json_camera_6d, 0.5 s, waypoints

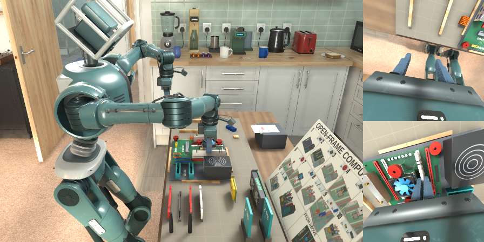R 111 116 1204, 1 90 43, -1 43 -90, 5. L -68 -100 1442, 1 91 42, -2 42 -91, 62. Base. Camera 683, 0 -91 -42
{"right": {"position": [0.111, 0.116, 1.204], "rotation": [1.000, -0.005, -0.013, -0.009, 0.431, -0.902], "gripper": 0.005}, "left": {"position": [-0.068, -0.100, 1.442], "rotation": [1.000, 0.000, -0.019, -0.017, 0.424, -0.905], "gripper": 0.062}, "base": [0.000, 0.000, 0.000]}

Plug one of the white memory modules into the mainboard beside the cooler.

{"right": {"position": [0.111, 0.132, 1.211], "rotation": [1.000, -0.004, -0.011, -0.008, 0.431, -0.902], "gripper": 0.000}, "left": {"position": [-0.068, -0.100, 1.442], "rotation": [1.000, 0.001, -0.018, -0.017, 0.424, -0.906], "gripper": 0.062}, "base": [0.000, 0.000, 0.000]}
